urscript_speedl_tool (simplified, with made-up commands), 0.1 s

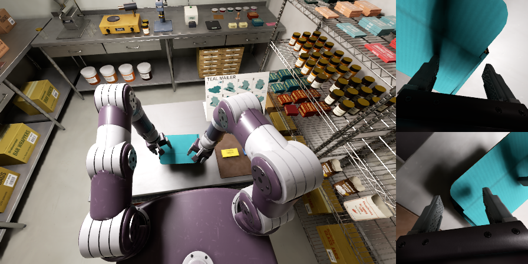R -11 763 358, -34 94 2, -86 -32 40, 70. L -197 797 420, 15 99 8, -92 17 -36, 77. Base. Head -8 56. Camera 901, 0 83 56, 100 0 0

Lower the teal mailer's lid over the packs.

right: speedl(in_tool([0.097, 0.070, 0.134, -0.15, 0.10, 0.10]), a=5)
right: rq_move(64)
left: speedl(in_tool([0.002, 0.004, -0.002, 0.00, 0.00, 0.00]), a=5)
left: rq_move(46)
set_base([0.000, 0.000, 0.00])
set_head([0.00, 0.00])
